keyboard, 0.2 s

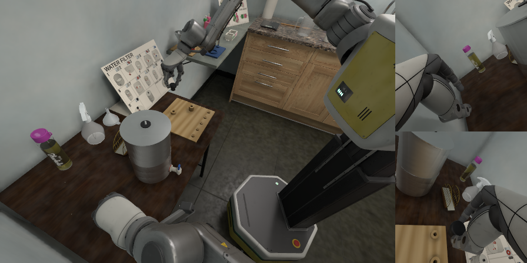R -74 472 723, -1 100 0, -82 -1 -57, 15, tips 15 28 134, 16 71 135, 7 49 68, -11 47 60. L -157 487 153, -32 93 19, 80 37 -46, 16, tips 15 -28 134, 16 -74 135, 7 -46 80, -11 -44 71. Base. Camera 710, 6 73 68, 100 -9 0

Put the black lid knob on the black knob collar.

R> a9 r35 s41 q8 x15 L> s1
